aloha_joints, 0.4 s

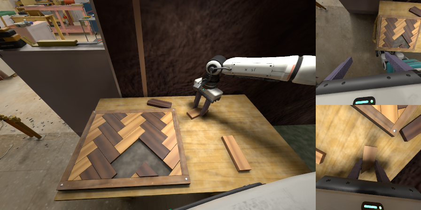R joints 98 54 -112 90 -86 74 111, 494 -336 24, 0 0 -100, 97 23 0, 45. L joints -7 138 32 79 137 -112 16, 360 377 449, 0 0 -100, 0 -100 0, 128. Torso joints 380. Base. Head -14 46. Camera 148 -20 490, 67 -17 -72, -24 -97 0
[-0.120, 2.415, 0.551, 1.377, 2.399, -1.963, 0.280, 1.00, 1.704, 0.948, -1.958, 1.576, -1.493, 1.296, 1.940, 0.35, 0.380, 0.000, 0.000, 0.000, -0.244, 0.802]

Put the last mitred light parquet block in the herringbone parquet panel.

[-0.119, 2.414, 0.551, 1.377, 2.399, -1.963, 0.281, 1.00, 1.724, 0.955, -1.947, 1.584, -1.483, 1.321, 1.940, 0.27, 0.380, 0.000, 0.000, 0.000, -0.244, 0.802]
